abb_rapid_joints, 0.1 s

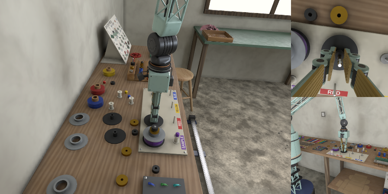R joints 58 51 118 0 12 -58, 385 -569 44, 0 0 -100, 0 -100 0, 19. Torso joints 228. Base. Camera 435 146 610, 0 -84 -55, -100 -4 6
MoveAbsJ [58.0,50.6,117.6,0.2,11.7,-58.1], vmax, fine, tool0;
g_MoveTo 19.0;
Set_torso [227.7];
Set_base [0.0,0.0,0.0];

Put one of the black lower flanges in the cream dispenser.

MoveAbsJ [58.0,50.6,117.7,0.1,11.6,-58.0], vmax, fine, tool0;
g_MoveTo 10.9;
